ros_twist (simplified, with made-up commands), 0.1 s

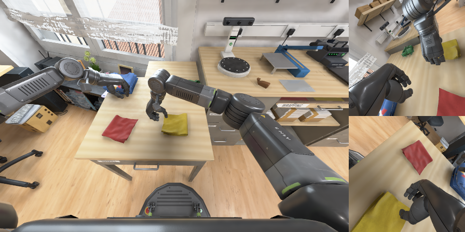R 474 70 841, 3 -42 -91, 3 91 -42, 36, tips 15 21 124, 21 72 125, 4 72 125, -13 73 122, -28 75 109. L 549 255 927, 8 -12 -99, -57 81 -14, 10, tips 15 -34 124, 21 -59 126, 4 -60 126, -12 -60 121, -27 -62 110. Base. Head 0 49. Camera 106 3 1339, 60 0 -80, 0 -100 0

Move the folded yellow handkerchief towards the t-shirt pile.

right_twist: {linear: {x: 0.018, y: -0.001, z: 0.072}, angular: {x: 0.48, y: 0.07, z: -0.26}}
right_gripper: {position: 0.036}
right_thumb: {thumb_x: 0.000, thumb_y: 0.000, thumb_z: 0.000}
right_index: {index_x: 0.000, index_y: 0.000, index_z: 0.000}
right_middle: {middle_x: 0.000, middle_y: 0.000, middle_z: 0.000}
right_ring: {ring_x: 0.000, ring_y: 0.000, ring_z: 0.000}
right_little: {little_x: 0.000, little_y: 0.000, little_z: 0.000}
left_twist: {linear: {x: 0.000, y: 0.000, z: 0.000}, angular: {x: 0.00, y: 0.00, z: 0.00}}
left_gripper: {position: 0.010}
left_thumb: {thumb_x: 0.000, thumb_y: 0.000, thumb_z: 0.000}
left_index: {index_x: 0.000, index_y: 0.000, index_z: 0.000}
left_middle: {middle_x: 0.000, middle_y: 0.000, middle_z: 0.000}
left_ring: {ring_x: 0.000, ring_y: 0.000, ring_z: 0.000}
left_little: {little_x: 0.000, little_y: 0.000, little_z: 0.000}
cmd_vel: {linear: {x: 0.000, y: 0.000}, angular: {z: 0.00}}
head: {pan: 0.00, tilt: 0.00}
